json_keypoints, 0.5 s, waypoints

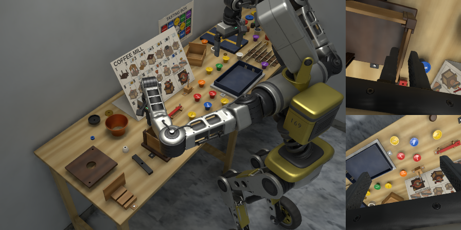R 336 63 355, 0 0 -100, 0 100 0, 110. L 371 426 104, 0 0 -100, 97 25 0, 18. Base. Camera -500 945 1140, 58 -42 -70, -59 -81 0
{"right": {"points": [335.6, 63.0, 474.9, 335.6, -1.9, 354.9, 335.6, 128.1, 354.9]}, "left": {"points": [370.6, 425.7, 223.9, 389.1, 430.3, 103.9, 352.5, 420.9, 103.9]}, "base": [0.0, 0.0, 0.000]}

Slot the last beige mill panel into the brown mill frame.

{"right": {"points": [335.4, 63.1, 474.9, 335.5, -1.9, 354.9, 335.4, 128.1, 354.9]}, "left": {"points": [328.4, 504.3, 252.8, 348.7, 509.5, 132.8, 308.1, 499.0, 132.8]}, "base": [-0.2, 0.0, 0.000]}
